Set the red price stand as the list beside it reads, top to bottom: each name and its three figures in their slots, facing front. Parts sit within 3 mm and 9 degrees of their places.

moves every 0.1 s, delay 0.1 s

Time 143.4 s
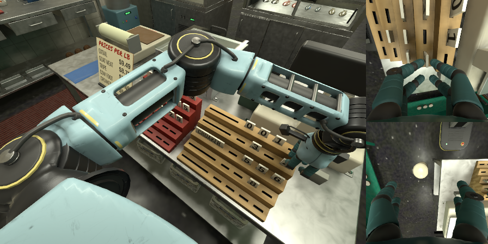C550 R636565228500600500423500564112t519434631i519566631m481566631r481434631e597519162 L586609306513598516562479575010t519513631i519487631m481488631r481512631e507543324 E539550

hold
hold
hold
hold
L497500501
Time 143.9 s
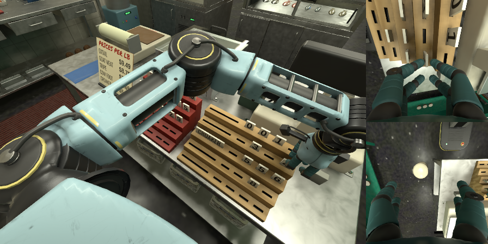C550 R636565228500600500423500564112t519434631i519566631m481566631r481434631e597519162 L586609306513598516562479575010t519513631i519487631m481488631r481512631e507543324 E539550

hold
L497500501
hold
hold
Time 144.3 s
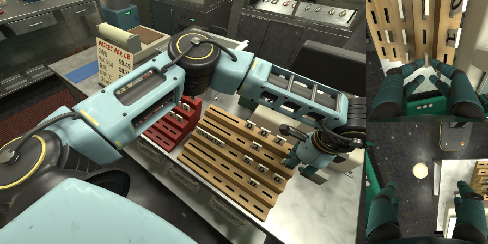C550 R636565228500600500423500564112t519434631i519566631m481566631r481434631e597519162 L585609306513598516562479575010t519513631i519487631m481488631r481512631e507543324 E539550

L498499500
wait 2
L498506501
L498512502
L498517501
L498517501
